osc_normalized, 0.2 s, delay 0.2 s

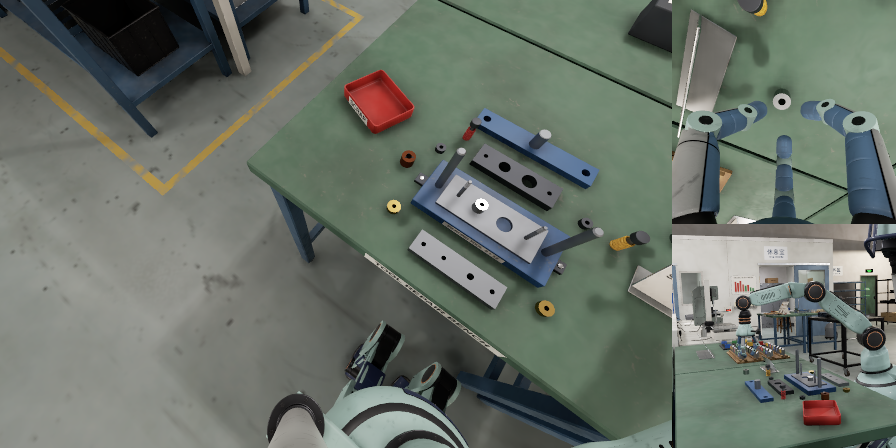R 574 -159 106, -1 0 -100, 100 1 -1, 40, tips 0 -28 146, 24 14 146, -24 14 146. Base. Camera 25 244 534, 28 23 -93, 62 -78 0

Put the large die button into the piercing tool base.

[0.004, -0.005, -0.096, 0.000, 0.000, 0.000, 0.43, 0.000, 0.000, 0.000, 0.000, 0.000, 0.000, 0.000, 0.000, 0.000, 0.000, 0.000, 0.000]
